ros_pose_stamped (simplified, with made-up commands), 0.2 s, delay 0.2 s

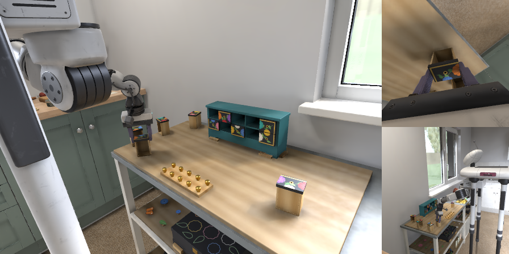R 488 237 86, 10 15 -98, -82 57 0, 59. Base. Camera 99 -490 427, 63 69 -36, 71 -70 -8
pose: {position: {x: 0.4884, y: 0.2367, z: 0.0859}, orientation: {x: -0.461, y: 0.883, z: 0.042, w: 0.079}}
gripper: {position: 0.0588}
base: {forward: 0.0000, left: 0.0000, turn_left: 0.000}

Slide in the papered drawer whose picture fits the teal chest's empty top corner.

pose: {position: {x: 0.5021, y: 0.2248, z: 0.1012}, orientation: {x: -0.505, y: 0.859, z: 0.038, w: 0.082}}
gripper: {position: 0.0438}
base: {forward: -0.0001, left: 0.0000, turn_left: 0.000}
